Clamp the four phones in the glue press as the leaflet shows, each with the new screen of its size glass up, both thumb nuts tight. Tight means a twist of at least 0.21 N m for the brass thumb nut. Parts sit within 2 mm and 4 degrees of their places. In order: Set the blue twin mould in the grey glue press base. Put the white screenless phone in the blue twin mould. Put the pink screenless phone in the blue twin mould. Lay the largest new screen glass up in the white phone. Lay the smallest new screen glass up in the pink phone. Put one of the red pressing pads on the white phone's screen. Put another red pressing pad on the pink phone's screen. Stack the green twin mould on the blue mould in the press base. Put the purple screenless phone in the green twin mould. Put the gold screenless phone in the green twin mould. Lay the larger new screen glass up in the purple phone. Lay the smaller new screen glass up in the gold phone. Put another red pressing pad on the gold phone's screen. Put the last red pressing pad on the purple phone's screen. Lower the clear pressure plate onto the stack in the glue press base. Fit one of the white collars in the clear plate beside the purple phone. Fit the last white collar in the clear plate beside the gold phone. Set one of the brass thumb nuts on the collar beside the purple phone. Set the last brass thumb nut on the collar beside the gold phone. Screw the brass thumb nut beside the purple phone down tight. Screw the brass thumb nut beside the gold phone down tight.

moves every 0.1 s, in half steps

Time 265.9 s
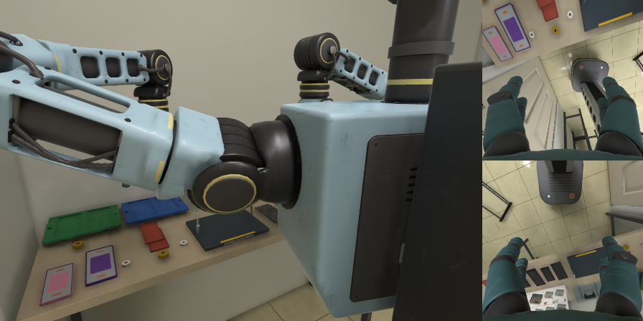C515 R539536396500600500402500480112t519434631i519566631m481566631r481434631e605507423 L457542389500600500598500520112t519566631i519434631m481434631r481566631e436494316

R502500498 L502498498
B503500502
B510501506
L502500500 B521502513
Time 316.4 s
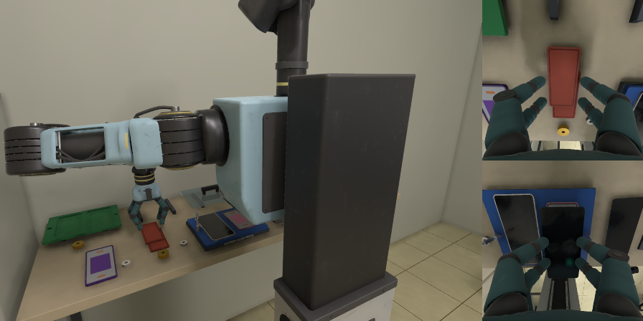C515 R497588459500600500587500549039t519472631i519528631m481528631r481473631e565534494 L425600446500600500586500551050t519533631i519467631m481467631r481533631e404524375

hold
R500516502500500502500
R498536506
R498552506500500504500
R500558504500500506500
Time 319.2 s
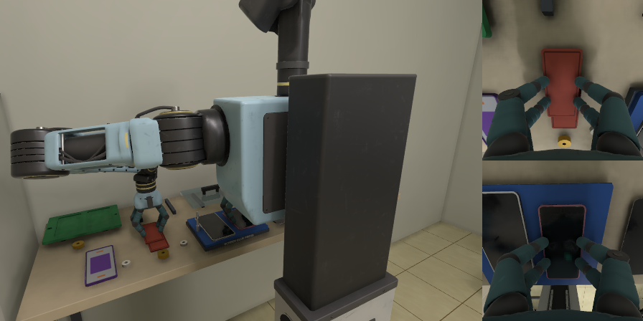C515 R497603460500600500587500549039t519472631i519528631m481528631r481472631e566540492 L426606446500600500587500549036t519525631i519473631m481473631r481525631e405527377

R498502500500500500500i500490498m500490498r500510498 L530460501
Rt500504499i500493498m500493498r500507498 L556436503
R500500500t500499500i500499500m500499500r500500499 L582422504
R502500500t500496500i500503500m500503500r500496500 L600418507
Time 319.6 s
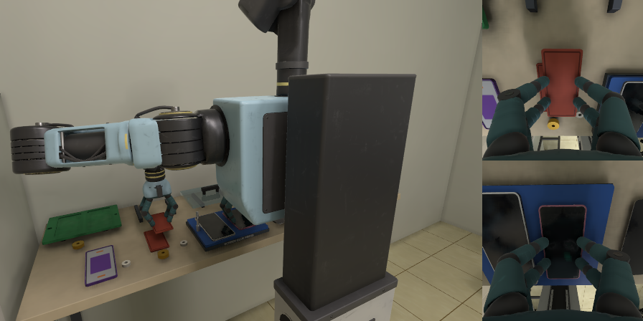C515 R496603460500600500587500549040t519472630i519528631m481528631r481472630e565540492 L436596447500600501587500549036t519525631i519473631m481473631r481525631e404525378

R502498500t500495500i500504500m500504500r500495500 L608416507
R502494500i500505500m500505500 L612418507
R504486500m500505500 L616422505e512474574
R512462504i500501500m500502500 L620430505e518474586
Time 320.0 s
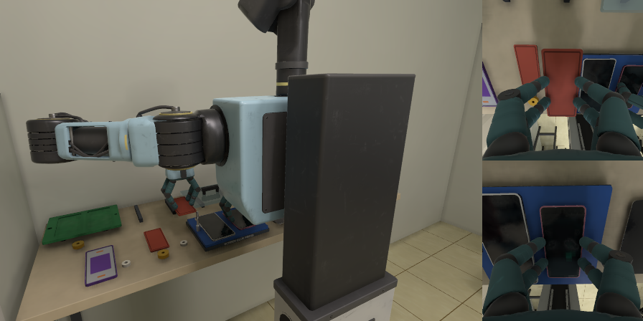C515 R497601460500600500587500549048t519468630i519532631m481533631r481468631e565540492 L455582448500600501587500549036t519525631i519473631m481473631r481525631e406522388

R522438511i500501500m500501500r500499500e510484504 L622444505e528476593
R547424527500498500500e552462517 L618482507
R575424544 L606524505
R597436559500496500500 L574556504
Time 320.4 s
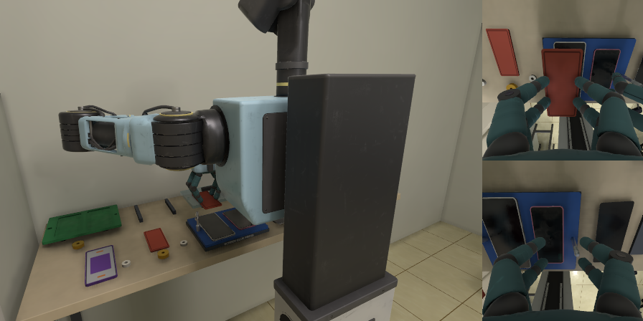C515 R505589466500600500587500550049t519468630i519533631m481533631r481468631e573534495 L474580449499600500587501549036t519525631i519473631m481473631r481525631e411519404

R606448563 L542564501
R610458565 L516546498
R612460567500498498500 L504524496
R614468567500496496500 L500506496
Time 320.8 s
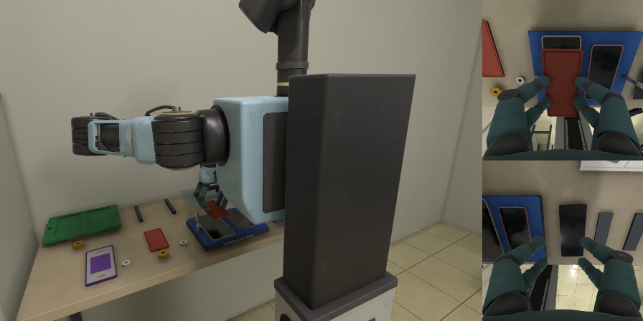C515 R524581477499600500586501551049t519468630i519533631m481533631r481468631e597528493 L477588449500600500587500549036t519525631i519473631m481473631r481525631e413523408

R616474569
R616484569
R616490571500498498500
R618500569500496498500
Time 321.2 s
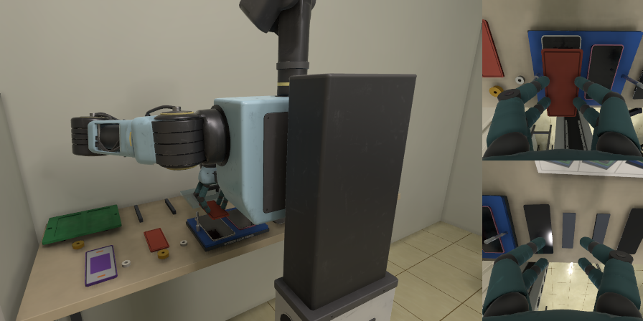C515 R544579490499600500585501553049t519468630i519533631m481533631r481468631e618524483 L477588449500600500587500549036t519525631i519473631m481473631r481525631e413524408

R618508569
R616516569
R614522569502498498500
R614526569502496498500
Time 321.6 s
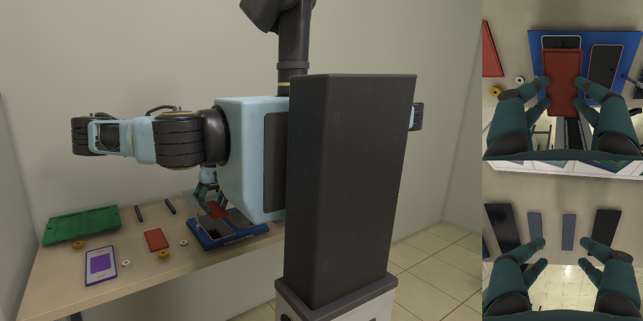C515 R564582502499600500584501554049t519468630i519533631m481533631r481468631e632522470 L477588449500600500587500549036t519525631i519473631m481473631r481525631e413524408

R614526569
R614526567
R614526567500498498500
R614526567
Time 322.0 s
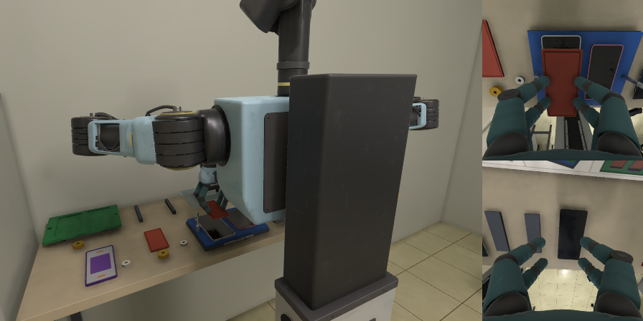C515 R582586513499600499583501556049t519468630i519533631m481533631r481468631e638519462 L477588449500600500587500549036t519525631i519473631m481473631r481525631e413524408

R614526569502496498500
R614526569
R612526567502496498500
R612526567
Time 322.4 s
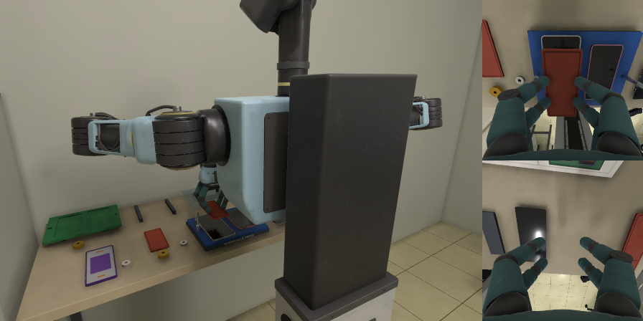C515 R604591526500600499582501557049t519468630i519533631m481533631r481468631e639519460 L477588449500600500587500549036t519525631i519473631m481473631r481525631e413524408

R612526567
R612526569502498500500
R612526567502496498500
R610524567
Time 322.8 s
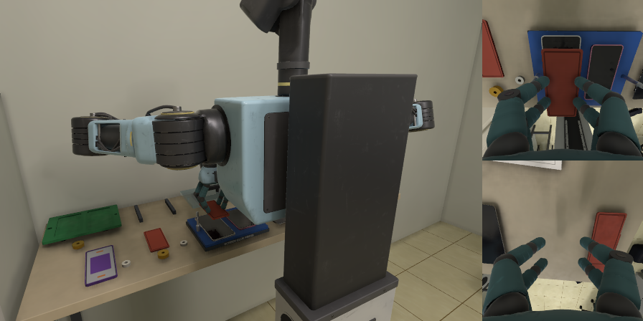C515 R624596538499600499581501559049t519468630i519533631m481533631r481468631e636521464 L477588449500600500587500549036t519525631i519473631m481473631r481525631e413524408

R606524565
R591520556502498498500e455520555
R571516544
R543506527
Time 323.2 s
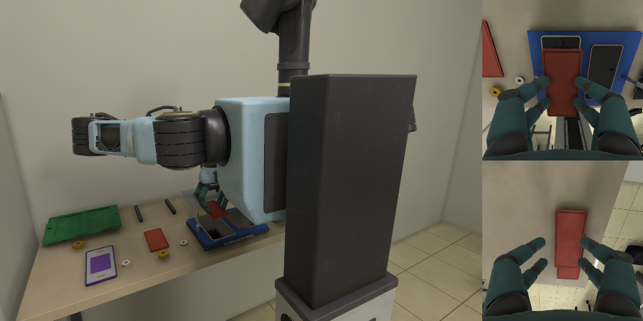C515 R639600548499600499580502560049t519468630i519533631m481533631r481468631e629525474 L477588450500600500587500549036t519525631i519473631m481473631r481525631e413524408

hold
hold
hold
hold
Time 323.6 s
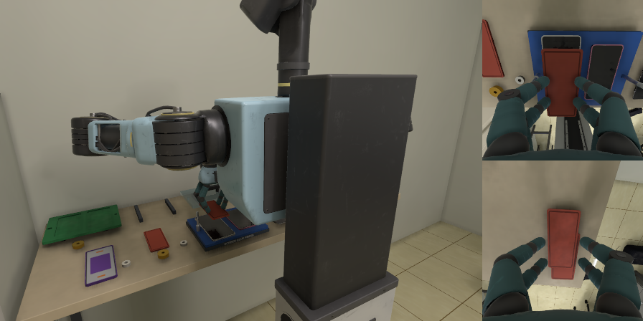C515 R641600549500600499580501560049t519468630i519533631m481533631r481468631e627526476 L477588449500600500587500549036t519525631i519473631m481473631r481525631e413524408

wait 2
R496496498 L498500498
R494496496 L496500496
hold
L496500496
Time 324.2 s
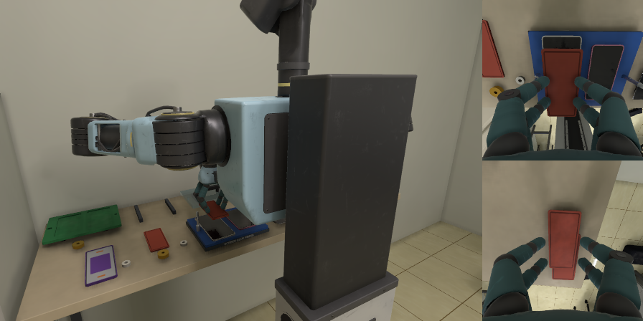C515 R640600549500600499580500560049t519468630i519533631m481533631r481468631e627526475 L477588449500600500587500549036t519525631i519473631m481473631r481525631e413524408

hold
hold
hold
L500514498
R500500496 L500532498
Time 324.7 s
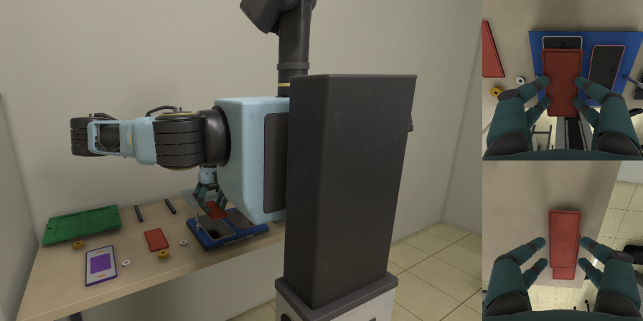C515 R640600549500600499580500560049t519468630i519533631m481533631r481468631e627526475 L477588449500600500587500549036t519525631i519473631m481473631r481525631e413524407

R502512496502506500500 L500548498
R504526494502514500500 L500552498
R502536494 L498548496
R500536494500508500500t500504500i500495500m500495500r500505500 L498540496
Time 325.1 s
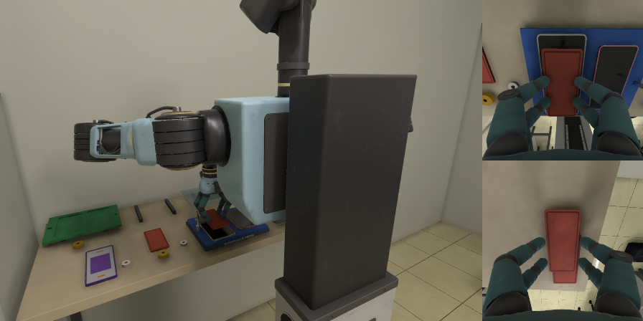C515 R641604548500600500583500555049t519468630i519533631m481533631r481468631e627527476 L477597450500600500587500549036t519525631i519473631m481473631r481525631e414528408

R500524496 L498528496
Rt500504500m500495500 L500516498
R500502498t500504500i500495500m500495500r500504500 L500508498
Rm500495500r500504500 L500504498
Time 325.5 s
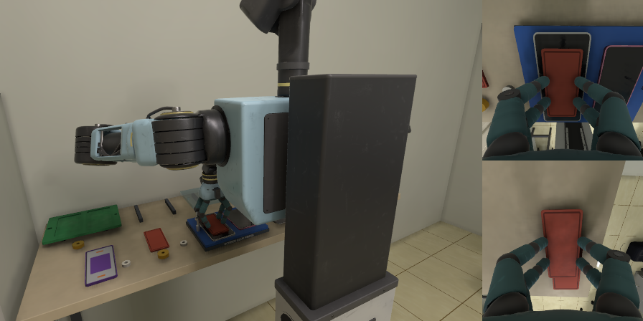C515 R641607548500600500584500554040t519472630i519529631m481529631r481472631e626528477 L477601449500600500587500549036t519525631i519473631m481473631r481525631e414530408

R500500498t500504500i500495500m500495500r500504500
Rt500504500i500496500m500495500r500504500
R498500498t500499500i500496500m500495500r500504500
Rt500501500i500499500m500498500r500501500
Rt500504499i500494498m500493498r500506498
Rt500508498i500489497m500488497r500512497
Rt500509498i500486496m500486496r500514496
R496498496 Li500515496
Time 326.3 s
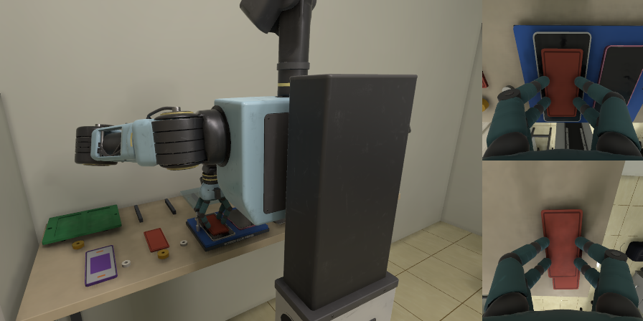C515 R641607548500600500584500554036t519474631i519526631m481526631r481474631e626528477 L477601449500600500587500549036t519525631i519473631m481473631r481525631e414530408

R484484488 Lt500493498i500511497m500511497r500490497
R467470477 Lt500500499i500503499m500503499r500499499
R437458458 Lt500505500i500498500m500498500r500505500
R411456444 L498498496t500506500i500497500m500497500r500506500
